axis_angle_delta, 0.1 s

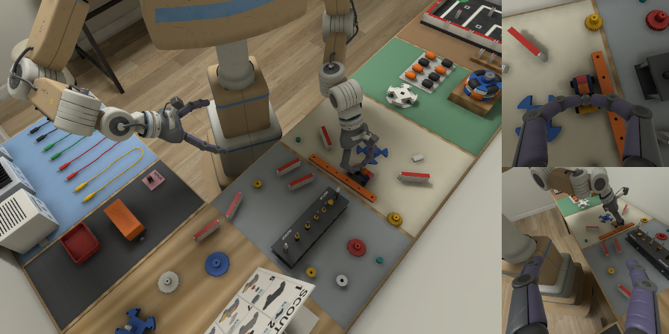R 304 -117 240, -15 82 -55, 98 8 -16, 126, tips 0 -74 146, 0 74 147. L 430 267 40, 47 17 -87, 33 -94 0, 11, tips 0 15 130, 0 -13 131. Base. Camera 830 -109 865, -52 7 -85, 26 96 -8

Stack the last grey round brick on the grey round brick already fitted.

right position: 0.0 0.0 0.0; rotation: -0.99 0.12 0.06 0.1
left position: 0.0 0.0 0.0; rotation: 0.64 -0.77 -0.01 0.5; gripper: 0.0; thumb: 0.0 -0.3 -0.2; index: 0.0 0.6 -0.3
base: 0.0 0.0 0.0
